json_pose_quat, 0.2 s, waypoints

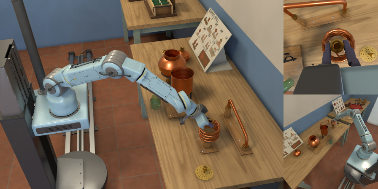R 755 -315 153, 71 0 -71, 0 -100 0, 29. Base. Camera 335 -1336 1176, 9 78 -62, 99 -15 -6
{"arm": {"position": [0.755, -0.315, 0.153], "rotation": [0.001, -0.924, 0.000, -0.383], "gripper": 0.029}, "base": [0.000, 0.000, 0.000]}

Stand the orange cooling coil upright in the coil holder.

{"arm": {"position": [0.755, -0.315, 0.141], "gripper": 0.020}}
